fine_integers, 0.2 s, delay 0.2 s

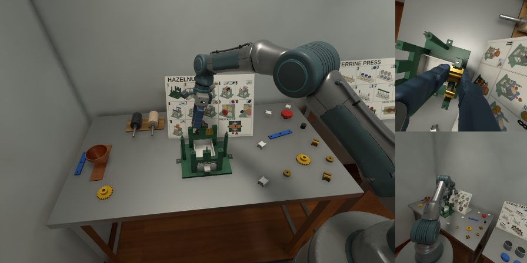R 606 424 147, -14 20 -97, 99 2 -14, 25. Base. Camera -81 459 713, 74 -5 -67, -8 -100 -2
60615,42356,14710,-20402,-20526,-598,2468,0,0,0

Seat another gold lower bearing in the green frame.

60254,42386,14256,-20549,-20740,-958,0,1,3,3
